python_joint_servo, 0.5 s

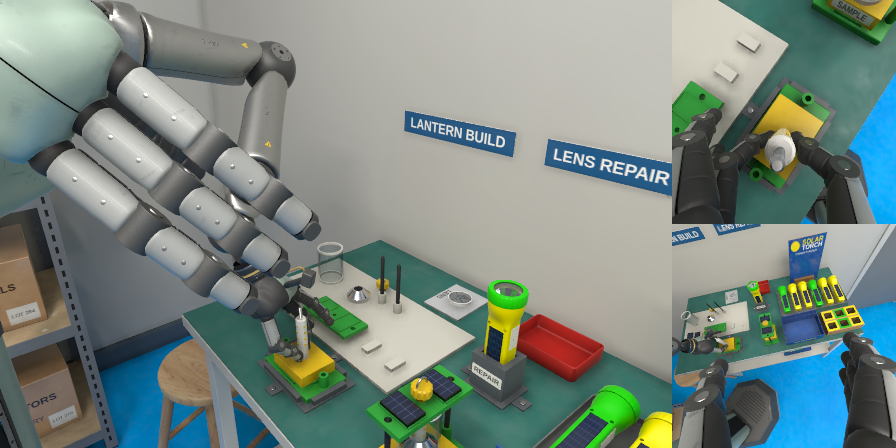R joints 114 78 -77 141 -70 11 -142, 457 -205 484, 53 43 -73, 60 -80 -3, 126, tips 0 -75 145, 23 74 147, 0 74 147, -23 74 147. L joints 76 51 -126 128 -34 -55 -141, 399 197 59, 44 -5 -90, -24 -97 -6, 12, tips 0 14 145, 23 -76 145, 0 -16 146, -23 -78 145. Torso joints 840. Base. Camera 569 -464 587, -14 90 -41, 99 14 -2
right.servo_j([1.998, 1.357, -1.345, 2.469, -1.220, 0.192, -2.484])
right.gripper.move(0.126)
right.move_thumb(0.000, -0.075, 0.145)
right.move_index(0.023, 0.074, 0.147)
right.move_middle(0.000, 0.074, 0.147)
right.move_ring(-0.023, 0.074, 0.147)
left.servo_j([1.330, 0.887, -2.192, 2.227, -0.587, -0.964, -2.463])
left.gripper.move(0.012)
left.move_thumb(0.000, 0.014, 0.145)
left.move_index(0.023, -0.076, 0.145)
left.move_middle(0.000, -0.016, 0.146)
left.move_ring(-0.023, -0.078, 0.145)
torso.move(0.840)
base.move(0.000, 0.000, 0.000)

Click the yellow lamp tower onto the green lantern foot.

right.servo_j([1.996, 1.352, -1.348, 2.462, -1.219, 0.189, -2.487])
left.servo_j([1.306, 0.878, -2.209, 2.192, -0.515, -0.960, -2.520])
left.gripper.move(0.000)
left.move_thumb(0.000, -0.004, 0.137)
left.move_index(0.023, -0.077, 0.145)
left.move_middle(0.000, 0.012, 0.133)
left.move_ring(-0.023, -0.078, 0.146)
